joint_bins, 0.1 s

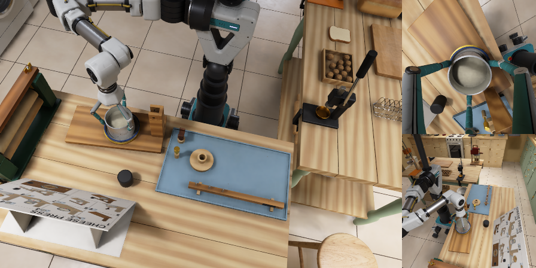R joints 100 74 -89 136 95 -93 -61, 435 -302 97, 0 0 -100, -55 84 0, 101, tips 0 -55 199, 49 30 200, -49 30 200. Torso joints 289. Base. Camera 934 81 1079, -48 -6 -88, -26 96 8

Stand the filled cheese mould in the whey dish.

130 128 130 128 130 126 128 151 128 126 128 129 129 128 127 128 128 128 128 128 128
